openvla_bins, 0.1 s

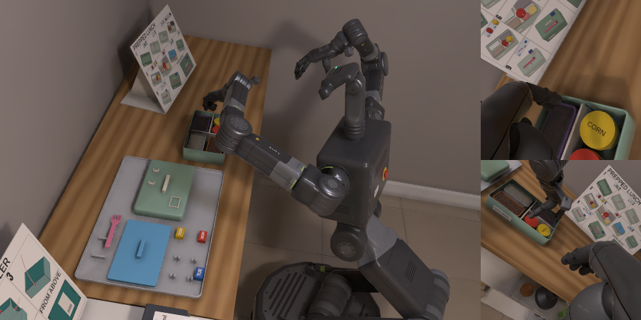R 265 -296 2089, -12 77 63, -99 -16 1, 96, tips 15 -12 123, 21 106 124, 4 106 125, -13 107 122, -28 104 102. L -86 -171 2168, -13 78 62, 67 53 -52, 96, tips 15 12 123, 24 -106 124, 6 -106 125, -10 -41 66, -21 -39 59. Base. Camera 1321, 12 -77 -62

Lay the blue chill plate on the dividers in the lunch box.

128 128 128 128 128 128 255 128 128 128 128 128 128 128 128 128 128 128 128 128 128 128 125 133 121 127 126 128 225 128 124 128 128 133 128 128 129 128 128 128 128 128 128 128 128 128 128
